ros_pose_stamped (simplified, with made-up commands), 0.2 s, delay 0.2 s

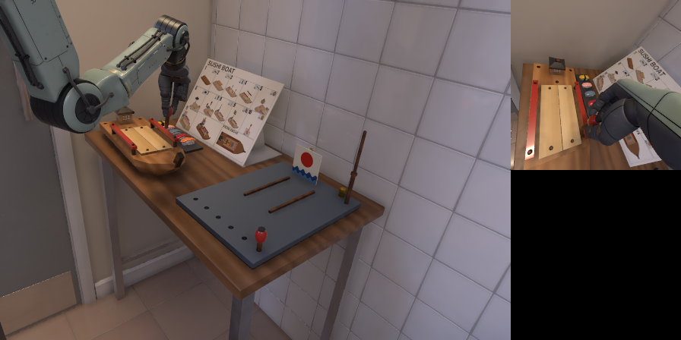R 403 413 1012, -12 -5 -99, 41 91 -10, 19, tips 20 37 149, 31 75 150, 8 76 150, -13 51 69. Base. Camera 230 -644 1372, 38 80 -46, 92 -37 10
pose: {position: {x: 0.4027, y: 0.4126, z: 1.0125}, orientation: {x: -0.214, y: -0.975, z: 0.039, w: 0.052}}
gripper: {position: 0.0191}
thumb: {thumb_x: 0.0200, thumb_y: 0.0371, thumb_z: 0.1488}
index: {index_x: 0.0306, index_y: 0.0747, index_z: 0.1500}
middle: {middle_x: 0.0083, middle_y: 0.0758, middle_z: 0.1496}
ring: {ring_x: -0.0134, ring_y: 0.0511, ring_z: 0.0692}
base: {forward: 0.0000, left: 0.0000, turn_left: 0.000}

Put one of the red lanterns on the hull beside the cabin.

pose: {position: {x: 0.3837, y: 0.5125, z: 1.0155}, orientation: {x: -0.186, y: -0.980, z: 0.044, w: 0.060}}
gripper: {position: 0.0045}
thumb: {thumb_x: 0.0207, thumb_y: 0.0424, thumb_z: 0.1476}
index: {index_x: 0.0299, index_y: 0.0705, index_z: 0.1489}
middle: {middle_x: 0.0083, middle_y: 0.0746, middle_z: 0.1486}
ring: {ring_x: -0.0134, ring_y: 0.0511, ring_z: 0.0691}
